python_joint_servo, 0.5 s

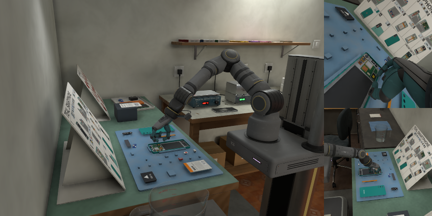R joints 79 52 74 117 -87 33 45, 502 -102 21, -3 0 -100, 100 -3 -3, 8, tips 14 24 90, 15 54 91, 5 36 61. Torso joints 527. Base. Camera 804 749 452, -32 -90 -30, -94 33 1
arm.servo_j([1.380, 0.900, 1.294, 2.038, -1.513, 0.570, 0.793])
arm.gripper.move(0.008)
arm.move_thumb(0.014, 0.024, 0.090)
arm.move_index(0.015, 0.054, 0.091)
arm.move_middle(0.005, 0.036, 0.061)
torso.move(0.527)
base.move(0.000, 0.000, 0.000)

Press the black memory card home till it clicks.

arm.servo_j([1.410, 0.915, 1.314, 2.038, -1.454, 0.583, 0.696])
arm.gripper.move(0.009)
